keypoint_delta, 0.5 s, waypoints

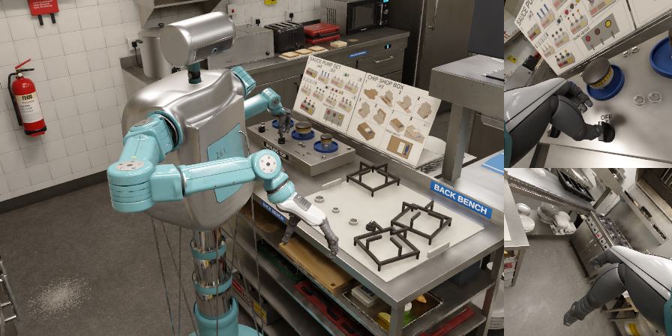R 97 688 898, 0 100 0, 89 0 -46, 96, tips 15 -12 123, 21 106 124, 4 106 125. L 100 896 2011, -1 100 -2, -45 -2 -89, 41, tips 15 -19 124, 21 -75 125, 4 -75 125. Base. Camera 1006, -2 47 88, 100 5 0

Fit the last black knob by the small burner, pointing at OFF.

R501499502501501499501501499 L544457439491501506512498504t500501500i500498500m501500500 B501500500
